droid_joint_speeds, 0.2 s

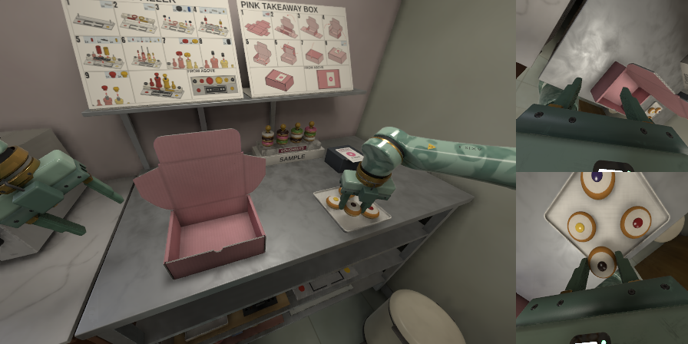R joints 132 79 -122 119 -125 98 -139, 451 -404 66, 13 -7 -99, -53 -85 -1, 47. L joints 116 56 -87 110 132 -94 112, 516 202 181, 18 -32 -93, 44 -82 37, 70. Torso joints 232. Base. Head -18 35. Camera 196 -28 442, 78 -25 -57, -31 -95 0

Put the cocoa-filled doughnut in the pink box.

[-0.02, -0.53, 0.26, 0.00, 0.23, 0.04, 0.22, 0.60, 0.01, 0.00, 0.00, 0.01, 0.00, 0.00, 0.01, 0.36, 0.000, 0.000, 0.000, 0.00, 0.00, 0.00]
